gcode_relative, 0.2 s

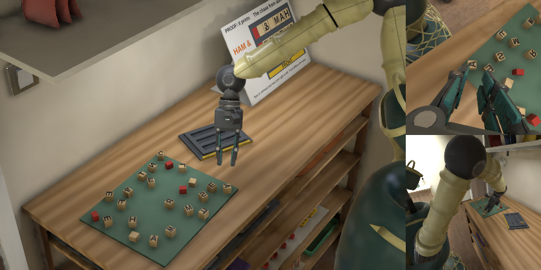R 587 -80 93, -21 44 -87, 90 43 0, 26. Base. Camera -11 1078 1150, 41 -69 -60, -86 -51 0

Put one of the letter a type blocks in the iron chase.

G91 G1 X-21.9 Y29.2 Z-6.3 A0.1 B0.0 C9.6 S26.0
